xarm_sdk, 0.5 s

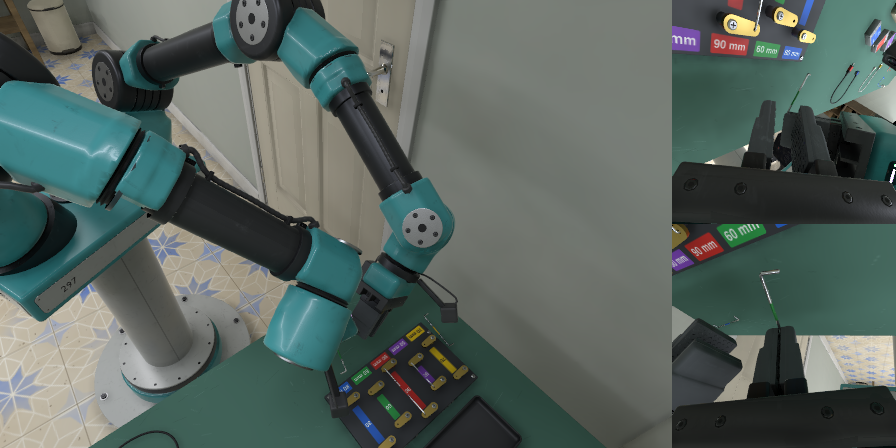R 661 -33 68, -12 48 -87, -61 -73 -32, 1. L 707 -3 83, -18 -67 -72, -15 -71 69, 18. Camera 827 -322 657, -33 62 -71, 87 49 1
right.set_servo_cartesian([661.4, -33.5, 68.4, -160.1, 22.1, -32.2])
right.set_gripper_position(6)
left.set_servo_cartesian([707.4, -2.6, 82.7, 136.2, 1.6, -13.2])
left.set_gripper_position(166)

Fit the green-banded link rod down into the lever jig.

right.set_servo_cartesian([646.6, -28.4, 76.2, -132.3, 24.5, -10.2])
right.set_gripper_position(4)
left.set_servo_cartesian([703.3, -11.9, 81.3, 136.2, 1.5, -13.2])
